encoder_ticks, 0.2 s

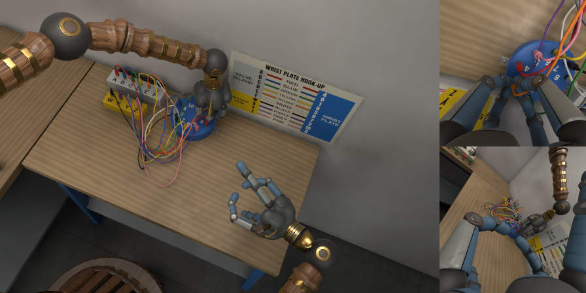R joints 88 28 -78 99 108 -90 13, 574 -237 248, 12 98 -18, 99 -13 0, 21, tips 0 -21 163, 146 0 157, 0 20 163, -146 0 157. L joints 7 84 -122 54 103 -60 31, 821 32 81, 2 2 -100, -97 25 -2, 7, tips 0 14 179, 13 -1 179, 0 -13 179, -14 0 179. Torso joints 512. Base. Camera 214 -379 1243, 39 23 -89, 59 -81 5
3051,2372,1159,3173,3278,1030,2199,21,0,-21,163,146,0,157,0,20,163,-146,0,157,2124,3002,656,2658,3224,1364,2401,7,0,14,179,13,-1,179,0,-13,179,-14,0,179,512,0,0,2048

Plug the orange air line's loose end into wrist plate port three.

3048,2373,1160,3171,3279,1031,2199,21,0,-20,163,146,0,157,0,20,163,-146,0,157,2121,2990,656,2646,3221,1368,2394,0,0,-2,169,-10,0,165,0,10,164,8,0,165,511,0,0,2048
